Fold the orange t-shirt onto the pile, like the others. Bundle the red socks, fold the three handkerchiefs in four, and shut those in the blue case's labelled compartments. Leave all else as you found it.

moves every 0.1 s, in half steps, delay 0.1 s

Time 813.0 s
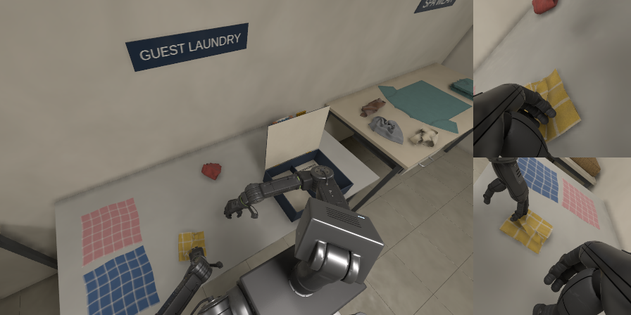C550 R509737358511599501401511495024t513521605i517558605m504557606r489558602l477559591e600685379 L473765317502600493534493406057t513496604i518426605m503426606r490426602l477424591e441707233

L439458481506532501500
L435460481506532501500
L435462481506532501500
L434464482507534500500
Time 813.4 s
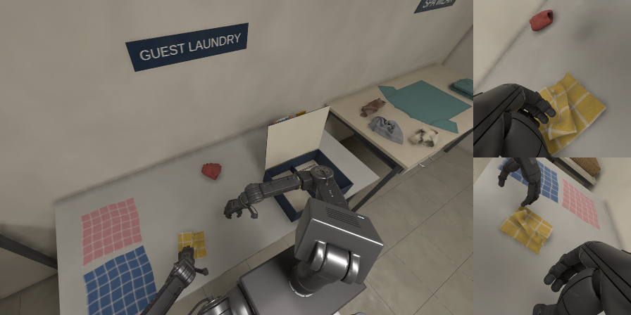C550 R509737358511599501401511495024t513521605i517558605m504557606r489558602l477559591e600685379 L460757314500600497512497401058t513496604i518426605m503425606r490426602l477424591e432685227

L434466482505534499500
L430470485505536499500
L427474486505536499500
L424478488507536500500
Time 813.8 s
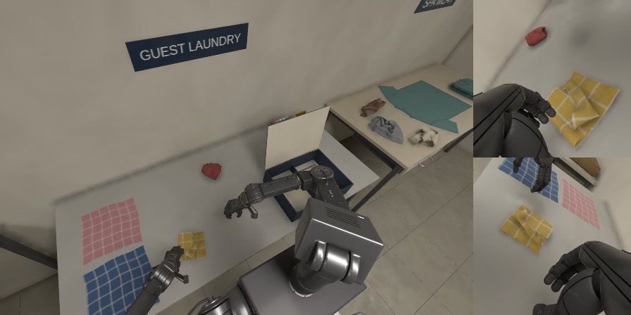C550 R509737358511599501401511495024t513521605i517558605m504557606r489558602l477559591e600685379 L448751311501600500490500400058t513496604i518426605m503425606r490426602l477424591e429670225

L424480488508536498500
L423480490508536498500
L426480492508538498500
L431480492508538498500
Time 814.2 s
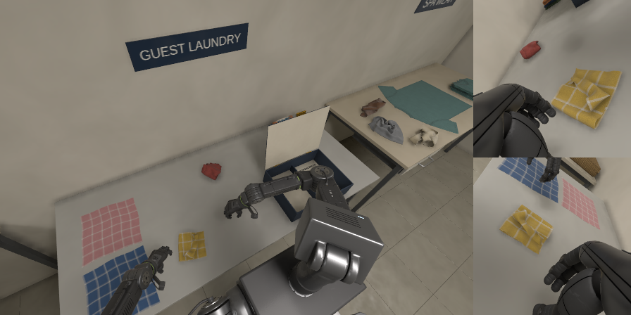C550 R509737358511599501401511495024t513521605i517558605m504557606r489558602l477559591e600685379 L434748310502600504469505405058t513496604i518426605m503425606r490426602l477424591e429666224

L435480492508538498500
L442482492508532498500
L453484494505526499500
L472490496
